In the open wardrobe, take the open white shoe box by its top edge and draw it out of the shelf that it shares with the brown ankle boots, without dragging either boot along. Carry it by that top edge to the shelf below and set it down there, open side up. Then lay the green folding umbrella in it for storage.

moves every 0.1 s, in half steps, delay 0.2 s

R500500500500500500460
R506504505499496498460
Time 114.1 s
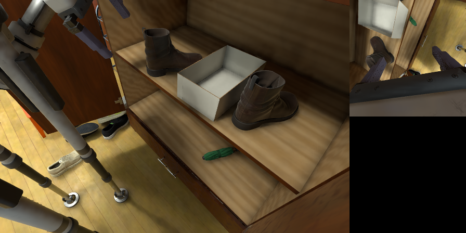C549 R468543354543587522478534409110e418526420

R518510512497490495460
R532520521496482491500
R546530531494476487460
R555538540493470483467
R559544546491466480500e500524524
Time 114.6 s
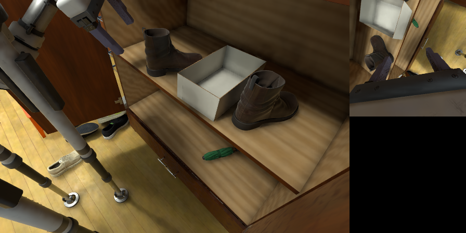C549 R473546357545586524487533406076e418526422

R559546549491466480500
R557548550491466480500
R557548553491466477500
R555552554491468477500
R552554556491468477500
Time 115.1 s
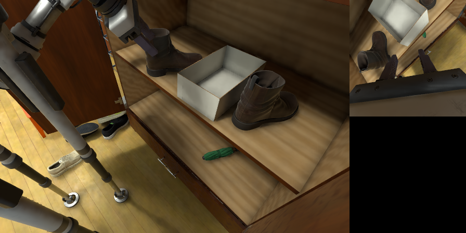C549 R487557369551580532520525405050e418531427

R550556558490468475500
R547556557492470474500e501536526
R545558557492472474500e503540525
R537554552494476477500
R527546542496480483500
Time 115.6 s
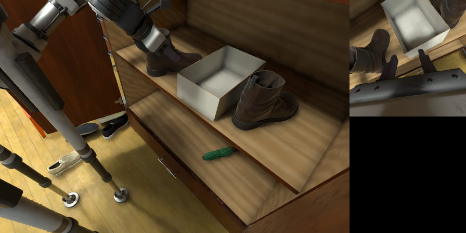C549 R500571383557571541549510413050e417538433

R521538537499482488500
R520536539499482491500
R518536539501482494500
R514532534499484496500
R511522522500490497500
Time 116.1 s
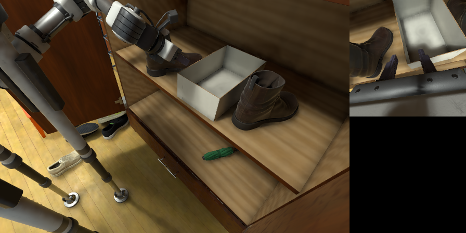C549 R506582394558565549564501423050e418545437

R505510511
hold
hold
hold
R506512508
R513526518
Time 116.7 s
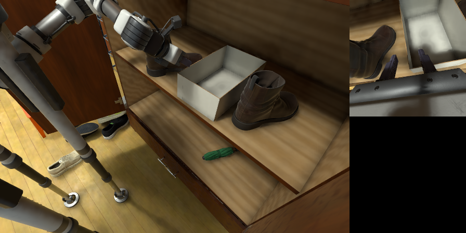C549 R508586398556564552568500427050e419547437

R520542528498500501500
R523550533
R523552530498500501500
R521548527
R517542517
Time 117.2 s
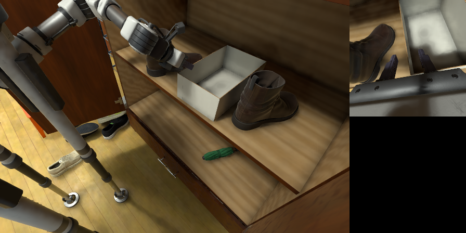C549 R511593403556565552568500427050e419551439

R513536515
R510528510
R509520509
R505512504
hold
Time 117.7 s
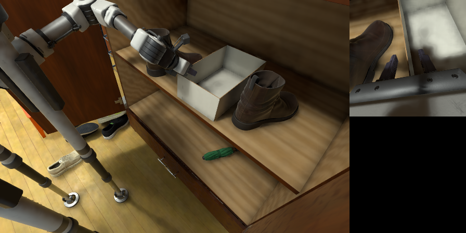C549 R515603408555565552568500427050e420557440

hold
R500500500500500500460
R500500500500500500460
R500500500500500500460
hold
R500500500500500500463
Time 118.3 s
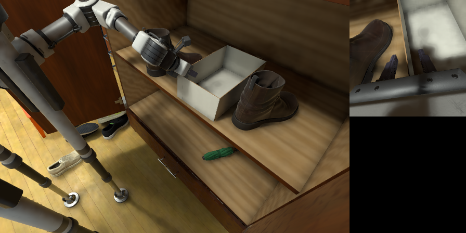C549 R516605408555565552568500427045e420558440

hold
hold
hold
hold
hold
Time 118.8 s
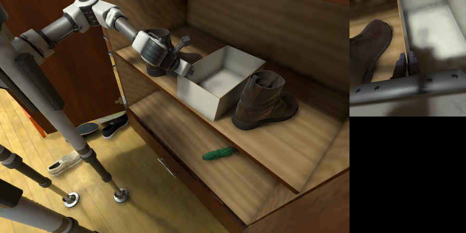C549 R516605408555565552568500427004e420558440

R500498500
R500492500
R500484500
R500480500
R500480500
R500480500
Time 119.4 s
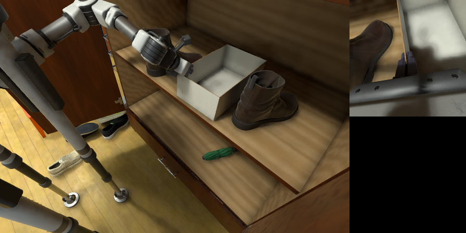C549 R516603408555565552568500427002e420557440

R500480500
R500486500
hold
hold
hold
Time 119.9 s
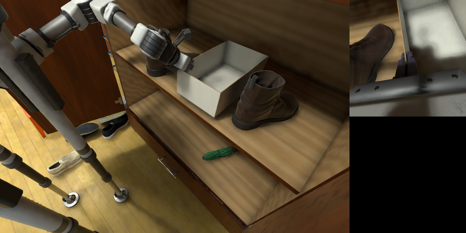C549 R516599408555565552568500427002e419555440

R483500490
R463500479500502500500
R441498468
R426500461500502500500
R412500452500502500500
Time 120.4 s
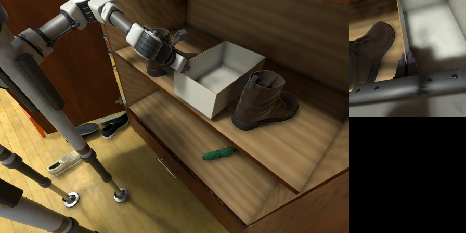C549 R511599405556565551568500426002e418555441

R402500444500504500500
R399498439
R401498435501502502500
R405498430
R408500428
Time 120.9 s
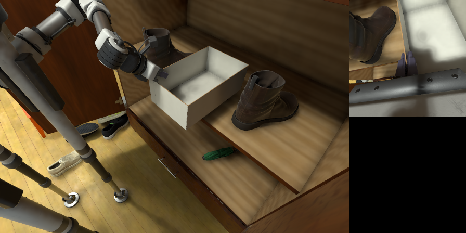C549 R488599392557565550566500425002e414552443

R415498420e537466452
R425498414e545448429
R442498399498498501500e561456409
R460500391e573480398
R480500385498502501500e574494390
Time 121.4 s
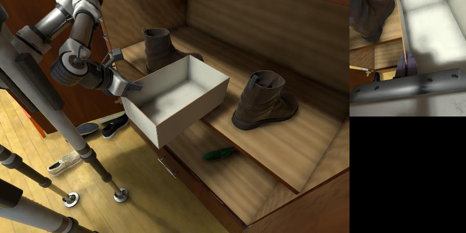C549 R467598372557565550566500425002e422545433

R498498382500508500500e566498388
R514500380502514499500
R528502383500518497500
R528506390499518498500
R523508401497516500500
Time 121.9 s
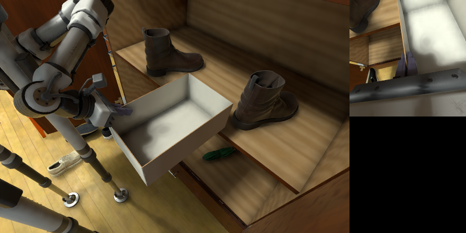C549 R466599343559565547561501421002e439542406

R513512425497514502500
R503512449497510502500
R500510476498506501500
hold
R500500500
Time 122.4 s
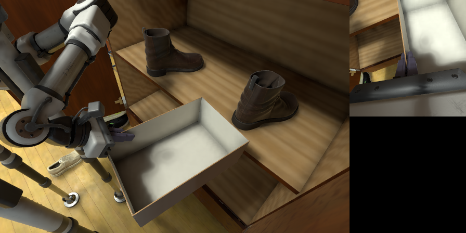C549 R470601324563567539552500415002e445544388

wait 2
R500502500
R500508500e501510502
R500516500e501520502
R500524500e500528503
R500530500e498532501
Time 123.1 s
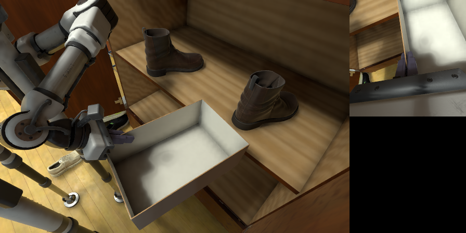C549 R470602323564567538552500414002e445545387

R500540500e498540501
R500548500e500546500
R500556500e503552500
R500558500e504552499
R500550500e501546502
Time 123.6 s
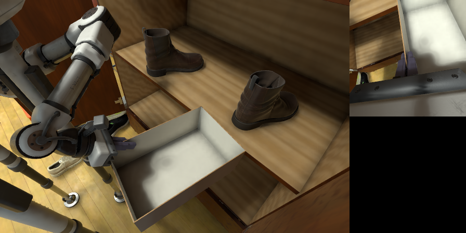C549 R470611323564567538552500414002e445554388

R500546500e500544500
R500544500e498544501
R500546500e500546500
R500546500e500546500
R500542500e500544503
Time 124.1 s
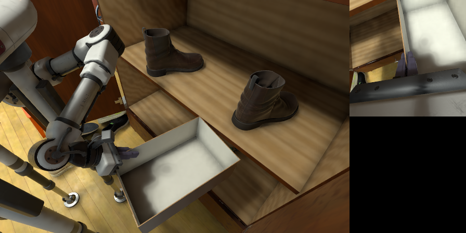C549 R470624323564567538552500414002e446566387

R500544500e500546503
R500546500e500548500
R500550500e500548500
R500546500e500546500
R500546500e500546500
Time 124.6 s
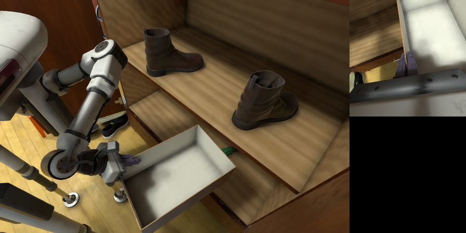C549 R470636323564567538552500414002e446578387

R500544500e500544503
R500546500e500546500
R500546500e500546500
R500548500e500546500
R500546500e500546500
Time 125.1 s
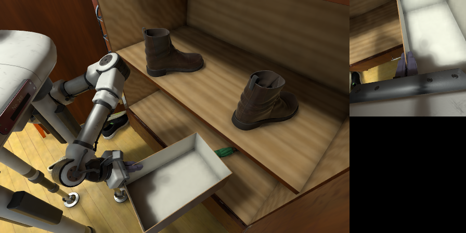C549 R470647323564567538552500414002e445590387

R500544500e500546500
R500544500e501546502
R500542500e498542501
R500546500e500544500
R500542500e498544501
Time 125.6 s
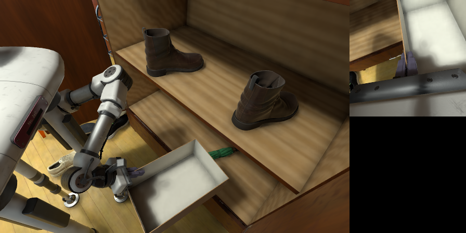C549 R470659323564567538552500414002e446602387

R500544500e500546500
R500544500e498546501
R500546500e500546500
R500540500e498542501
R500530500e497536502
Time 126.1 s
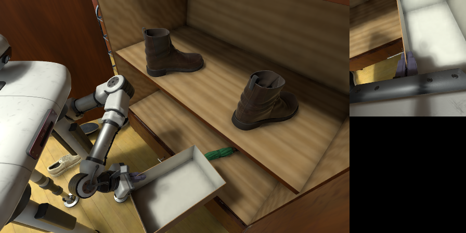C549 R470670323564567538552500414002e445613387

R500522500e498528501
R500524500
hold
R499520498
hold
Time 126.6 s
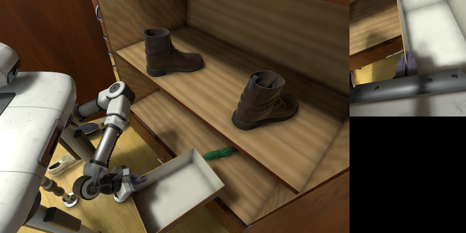C549 R470675323563568538552500414002e445620389

hold
R510514515500498497500
R522510536500496500500
R543512565502494496500
R554516584507494493500
R554514594503492498500
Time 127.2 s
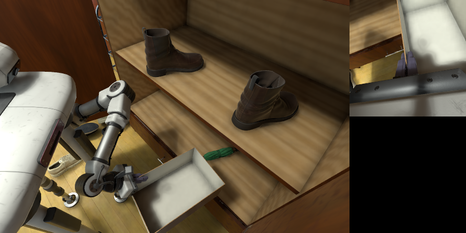C549 R471676326561570537553499415003e444621392

R552518603502490499500
R550520606500490497500
R543520607500492497500
R535522610502492499500
R529524611500492497500
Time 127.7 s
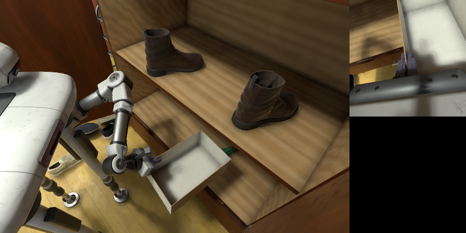C549 R484680350560566544559500419002e438622411

R526526614500492497500
R523530613499494498500
R522532612500494500500
R519534611500494500500
R518536609502494499500
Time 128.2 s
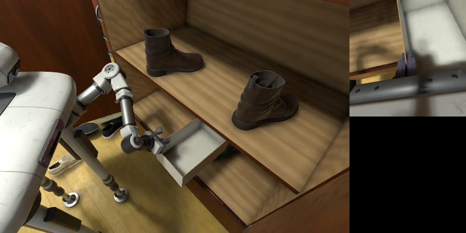C549 R492686378558565548564500423002e426624430

R516540611499494498500
R515544609500494500500e453516541
R515544609500494500500
R516544603502494499500
R516548599499494498500
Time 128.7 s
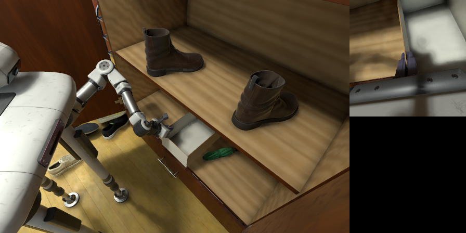C549 R496696406556566551568500426002e413629444

R515548585
R512546570500496500500e484524516
R509542548e494522509
R506540533e499522506
R504536519500498500500e502520503
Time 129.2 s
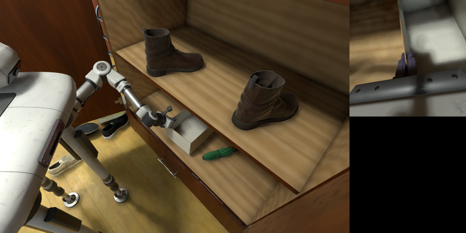C549 R500708429554566553571500429002e405636451

R502530510
R501526504
R501522502
R500514500
hold
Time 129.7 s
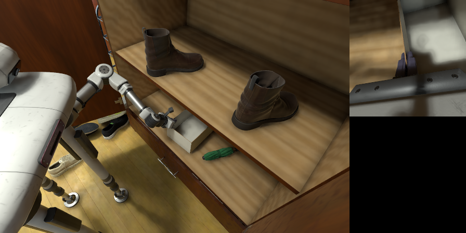C549 R501716434553566554572500430002e405640452

hold
R499504498498500501540
R500504500498500501540
R500504500498500501540
R500502500498500501540
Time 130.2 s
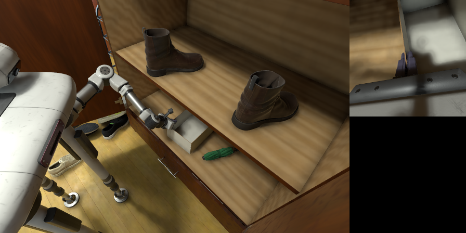C549 R501718434553565555572500430002e405642452

hold
hold
R499498498500500500540
R497482495500500500539
R495464489
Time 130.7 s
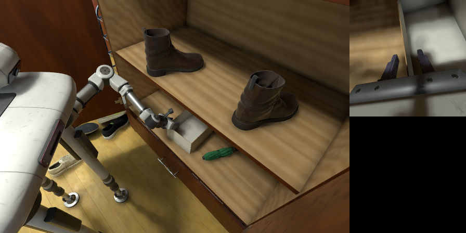C549 R501718434553565554572500430052e405642452

R497442478502502499500
R503432469e502458489
R518436460502504499500e516460481
R537448452502506499500e532476475
R562468442502508499500e550494467
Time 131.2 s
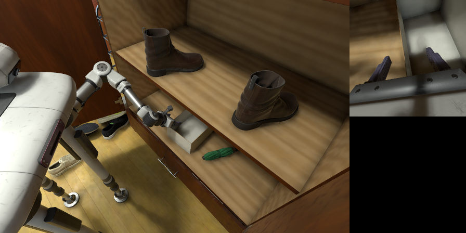C549 R500706429554564554571500429084e405636451

R578486438500510500500e565510460
R589498432498514501500e570516453
R592502428497514502500e568518450
R592502426495516503500e565520447
R590502422493518505500e561520445
